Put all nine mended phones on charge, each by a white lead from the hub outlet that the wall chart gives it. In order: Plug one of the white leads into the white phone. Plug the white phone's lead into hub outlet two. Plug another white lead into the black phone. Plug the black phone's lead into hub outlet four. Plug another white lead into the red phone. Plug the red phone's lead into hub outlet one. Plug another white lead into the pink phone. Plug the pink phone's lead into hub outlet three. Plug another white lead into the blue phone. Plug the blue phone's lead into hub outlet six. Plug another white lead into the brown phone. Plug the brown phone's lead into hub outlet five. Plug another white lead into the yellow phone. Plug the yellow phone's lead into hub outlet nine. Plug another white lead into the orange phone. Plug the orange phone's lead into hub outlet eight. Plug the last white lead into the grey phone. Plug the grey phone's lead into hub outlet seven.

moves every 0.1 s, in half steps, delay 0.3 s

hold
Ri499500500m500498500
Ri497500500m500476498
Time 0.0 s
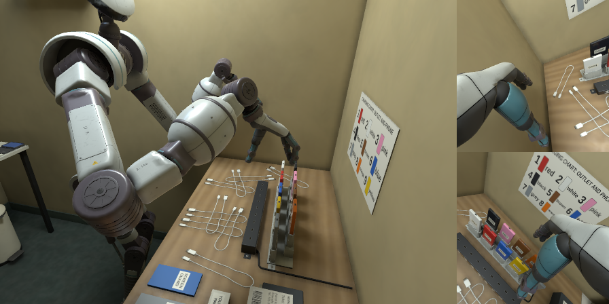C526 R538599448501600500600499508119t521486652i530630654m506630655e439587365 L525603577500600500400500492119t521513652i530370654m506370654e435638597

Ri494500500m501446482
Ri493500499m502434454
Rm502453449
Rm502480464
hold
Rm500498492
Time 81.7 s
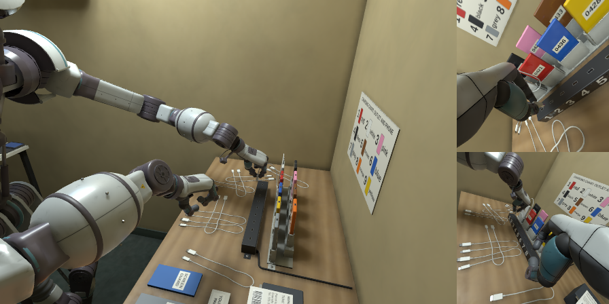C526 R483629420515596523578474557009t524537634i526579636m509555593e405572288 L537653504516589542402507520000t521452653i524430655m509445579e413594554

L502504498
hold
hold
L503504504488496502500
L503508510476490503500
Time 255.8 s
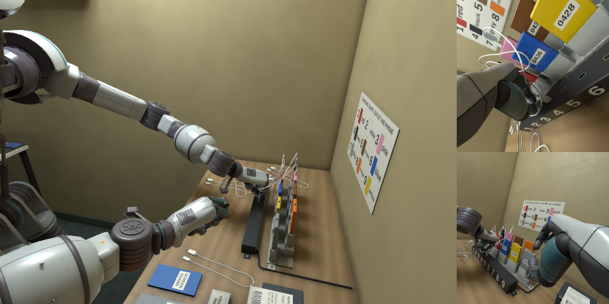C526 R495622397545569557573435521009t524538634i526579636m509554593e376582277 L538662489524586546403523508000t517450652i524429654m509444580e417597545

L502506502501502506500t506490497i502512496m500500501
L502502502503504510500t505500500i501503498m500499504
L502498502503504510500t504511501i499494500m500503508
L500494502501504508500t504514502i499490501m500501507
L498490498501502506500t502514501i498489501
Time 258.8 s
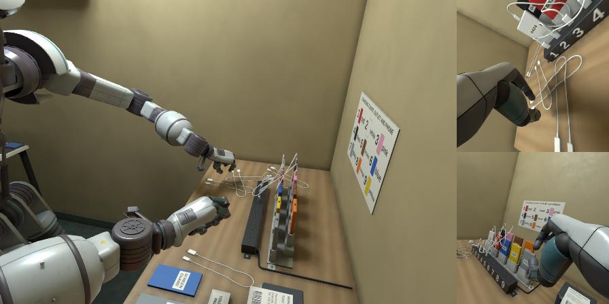C526 R495622397545569557573435521009t524538634i526579636m509554593e376582278 L500663535504587550403515483012t521465653i523419655m508446593e388591578

hold
L503506504500500502500t500495500i500504500
L505518507501500506500t500496499i500503499
L508534511499500510500t501492498i501508498m500500498
L511546517498498514500t500498500i500503500m500499500e516504488
L511546517498498512500t500497500i500503500m500500499
L507536507499500506500t500493498i501507498m500500497
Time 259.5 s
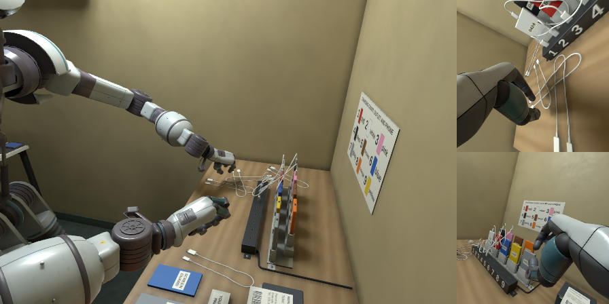C526 R495622397545569557573435521009t524538634i526579636m509554593e376582278 L500666536502586550402512483006t521461653i523423654m508446593e389592577

L500526502t500501500i500499500m500500501
L498516500t500503501
L498512502
Lt501499500i500501500m500500499
L498512502498500502500t502495499i501506499m500501496
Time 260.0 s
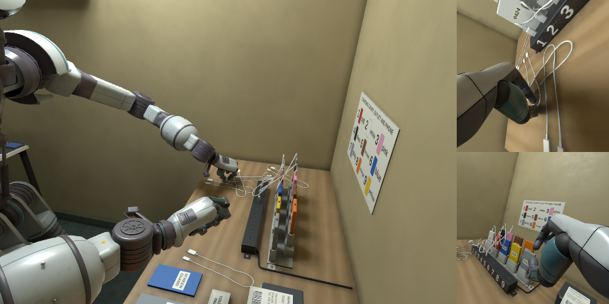C526 R495622397545569557573435521009t524538634i526579636m509554593e376582277 L502675538495587549402505482000t521455652i524428653m509446591e391594574

Lt502494498i501507498
Lt501495499m500500496
Lt500499500i500503499m500500496
Lt499509503i499494502m500500503
Lm500500503
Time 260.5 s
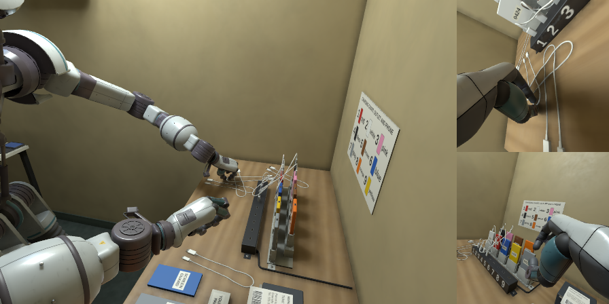C526 R495623397545569557573436521009t524538634i526579636m509554593e376582278 L502675538495587549402505482000t522451651i524429653m509446589e391594574

Lt500509502i499493502m500499504
L499512504498500502500m500500503
L499512506488500500500t502506501i499494501m500500502
L499510508476498499500t502505501i499493502
L498512512460498500500t503505501
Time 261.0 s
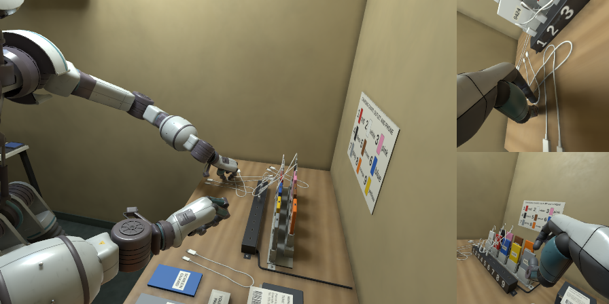C526 R494623397545569557573435521009t524538634i526579636m509554593e376582278 L502675538495587549402505482001t520457653i524427654m509446591e391594574

L498512514449498497500i499493502e455480539
L496518515451496497500t503503501e457482535
L498522512459496498500
L499524506474498500500t502501501i499493502
L498526500
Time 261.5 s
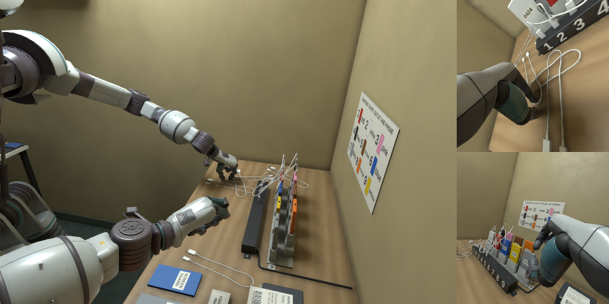C526 R494622397545569557573435521009t524538634i526579636m509554593e376582278 L502674539497598519402501479005t521461653i524425655m509446593e382589583

L498526498t502499501
L498528498498500502500t502499500i499492501
Lt502499500i499491501
Lt502499500
L500526498t501496500i499498501
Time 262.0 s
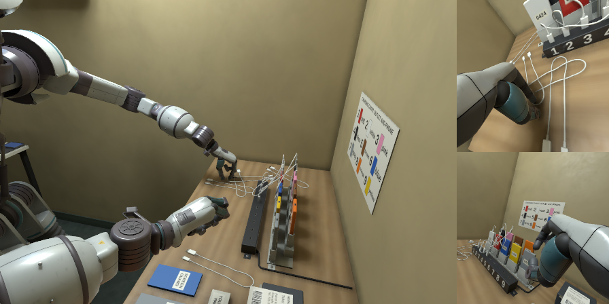C526 R494622397545569557573435521009t524538634i526579636m509554593e376582278 L502674540499600504402500478005t521462654i524426655m509446593e379588585

L500516500t500493500i500502501
L500508502t500492499i500504500
L500506502t500493499i501505500
Lt500494500i501506500
Lt500496500
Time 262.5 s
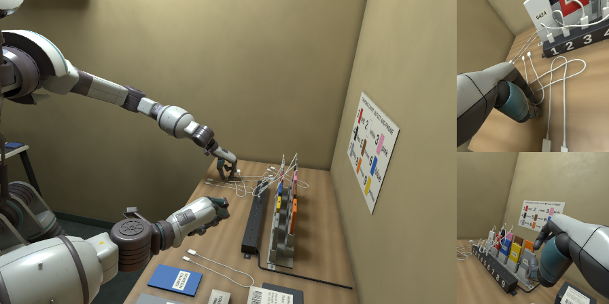C526 R495623397545569557573436521009t524538634i526579636m509554593e376582278 L502674540498600503402499478000t521455654i524426655m509446593e379588585

Lt500496500i501507500
Lt500494500i501507499
Li501507499
Lt500498499i500504499
Lt500493497i501509497m500500499
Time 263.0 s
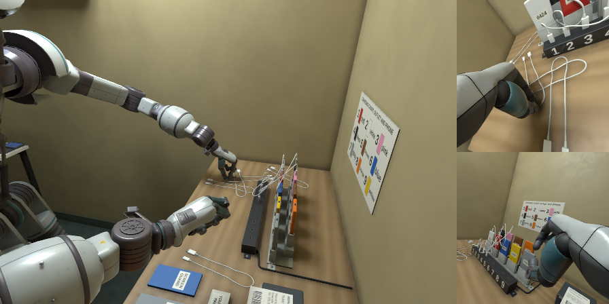C526 R495622397545569557573435521009t524538634i526579636m509554593e376582277 L502674540498600503402499478000t521449654i525432656m509446593e379588585

Lt501488496i502512496m500500496
Lt501486496i502513496
Lm500500496
Lm500500497
L498500500t501493497i501505498m500500499
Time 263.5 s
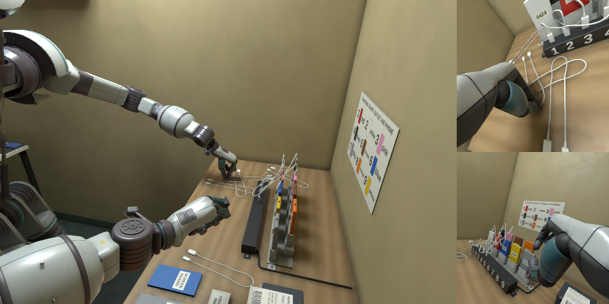C526 R495622397545569557573435521009t524538634i526579636m509554593e376582278 L502674540498600503402499478000t521450654i525436655m509446589e379588585

L498492502t501506499i499491501m500500503
L499480504500504498500t501512499i498487499m500500506
L495472505498506498500t501516500i498486500
L491474507496508499500t500511500i499491499
L489480508496510499500t500506500
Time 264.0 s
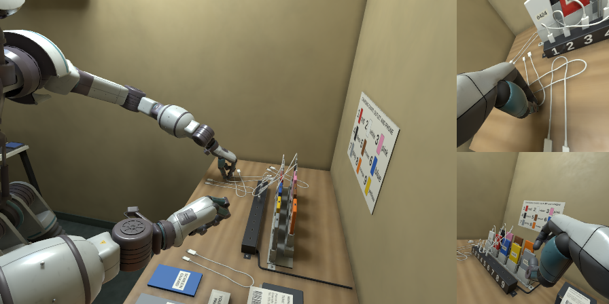C526 R495622397545569557573435521009t524538634i526579636m509554593e376582278 L502672540499600503402499479000t521453653i524428655m509446590e378587586

L493490505496508499500i500499500
hold
hold
hold
hold
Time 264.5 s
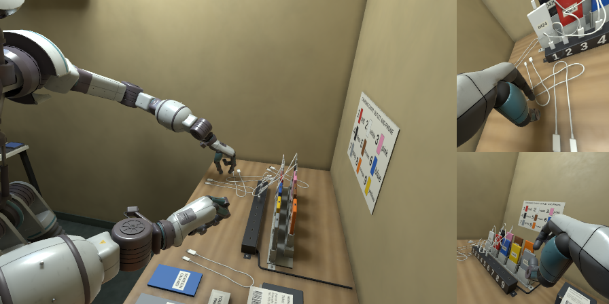C526 R495622397545569557573435521009t524538634i526579636m509554593e376582278 L500667542500600500401500485012t522465653i523419655m509446593e375583589

hold
hold
L500504500
hold
hold
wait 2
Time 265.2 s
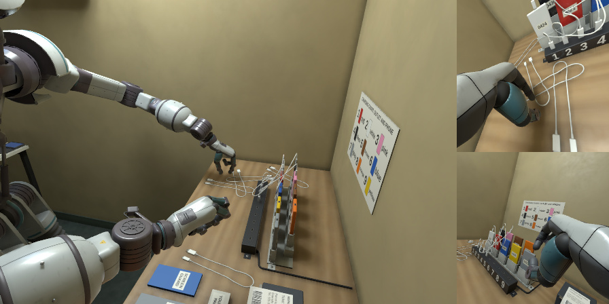C526 R495622397545569557573435521009t524538634i526579636m509554593e376582278 L500668542500600500401500485012t522465653i523419655m509446593e375584589

L498502500t499505501i499493501
Lt499520503i498477502
Lt500532502i498462500
Lt501541498i500462497
Lt501531496i501475496
hold
Li500497499
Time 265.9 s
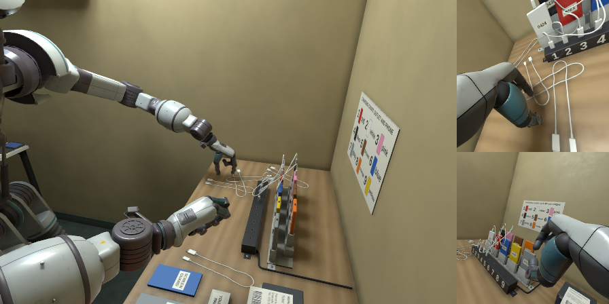C526 R495622397545569557573435521009t524538634i526579636m509554593e376582278 L500668542500600500401500485053t521490656i521388657m509446593e375584589

hold
Lt500499500i500502500
Lt499495501i499505501
Lt499492501i499508501
Lt500490501i500506500
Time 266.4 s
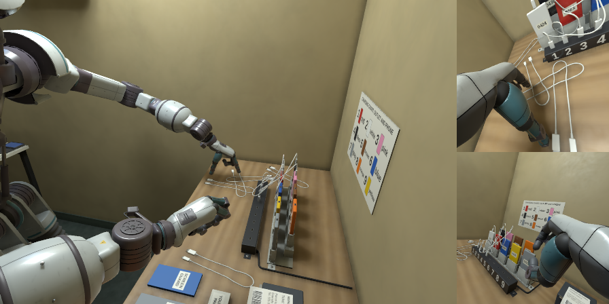C526 R495622397545569557573435521009t524538634i526579636m509554593e376582278 L500668542500600500401500485084t522513652i522373654m509446593e375584589

Lt500490501i500506499
Lt500490500
Lt500489500
Lt500490500i500502499
Lt500491497i500506499
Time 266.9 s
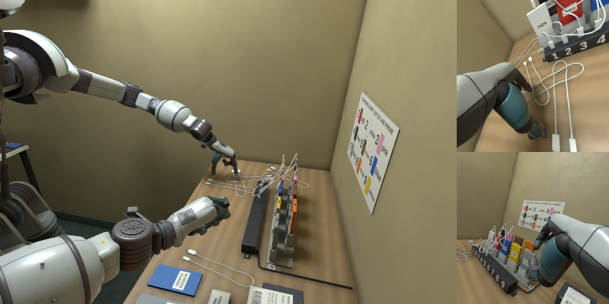C526 R495622397545569557573435521009t524538634i526579636m509554593e376582278 L500668542500600500401500485061t521499654i522389656m509446593e375584589

Lt501491491i500509495
Lt502490485i501510490
Lt502491483i502509486
Lt501493488i502509485
Lt501493495i502509491
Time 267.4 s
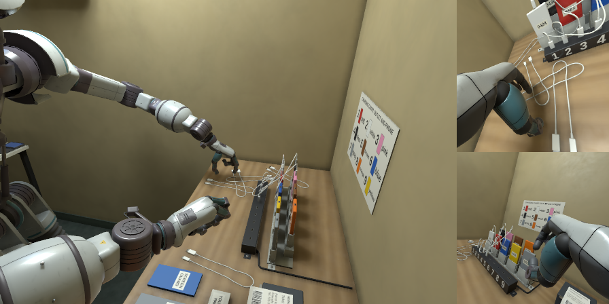C526 R495622397545569557573435521009t524538634i526579636m509554593e376582278 L500668542500600500401500485039t523482645i522399650m509446593e375584589

Lt500491499i502509496
Lt500490500i501510499
Lt500494500i501510500
hold
Lt500496500i500505500
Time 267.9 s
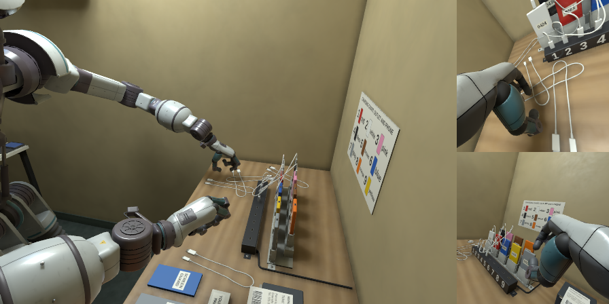C526 R495622397545569557573435521009t524538634i526579636m509554593e376582278 L500668542500600500401500485018t524469634i525415635m509446593e375584589

Lt500493500i501504500
Lt500502499i500503499
Lt501501498i501505498m500500497
Lt500501500i500501500m499500500
Lt500497501m500500501
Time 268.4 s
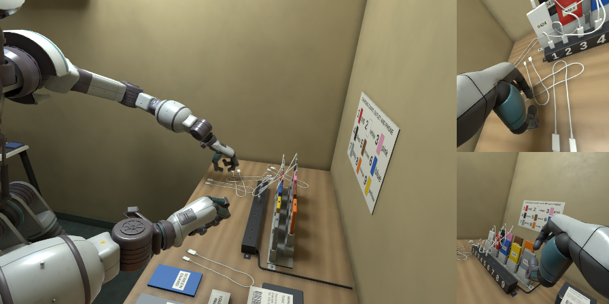C526 R495622397545569557573435521009t524538634i526579636m509554593e376582278 L500668542500600500401500485007t524462634i526424635m509446593e375584589

Lt500496501
Lt500499500i500501500
Lt500497498i500503499m500500498
Lt500500499i500499500m499500500
Lt500498500i500499500m500500501
